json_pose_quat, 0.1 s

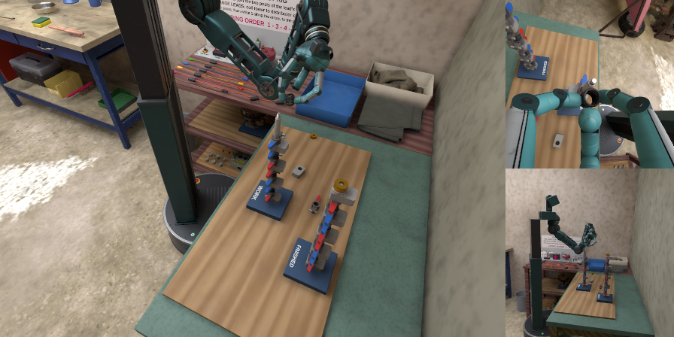R 319 -380 420, -49 -47 -73, -62 78 -7, 24, tips 0 -21 142, 17 10 153, 19 -11 99. Base. Camera 159 -1014 842, 7 68 -73, 100 -9 2
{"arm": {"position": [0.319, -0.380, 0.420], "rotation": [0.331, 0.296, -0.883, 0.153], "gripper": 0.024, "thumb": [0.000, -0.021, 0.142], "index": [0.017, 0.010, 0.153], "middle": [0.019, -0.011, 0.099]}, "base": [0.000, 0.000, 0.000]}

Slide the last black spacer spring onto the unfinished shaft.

{"arm": {"position": [0.314, -0.383, 0.420], "gripper": 0.010, "thumb": [0.000, -0.018, 0.140], "index": [0.013, 0.007, 0.151], "middle": [0.019, -0.010, 0.099]}}
